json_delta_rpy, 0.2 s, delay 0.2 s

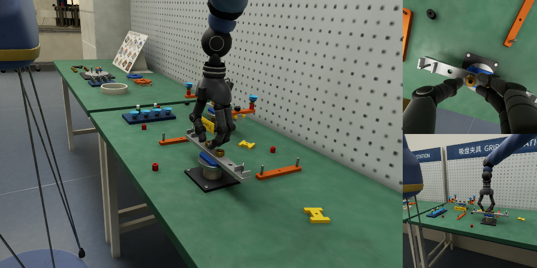R 563 -383 115, 0 0 -100, 30 -96 0, 27, tips 0 -25 177, 15 24 178, -15 24 178. Base. Camera 152 -1046 446, 46 80 -38, 88 -48 6

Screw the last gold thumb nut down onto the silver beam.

{"arm": {"position": {"x": 0.0, "y": -0.3, "z": -1.3}, "rotation": {"roll": -0.1, "pitch": 0.0, "yaw": 8.8}}}
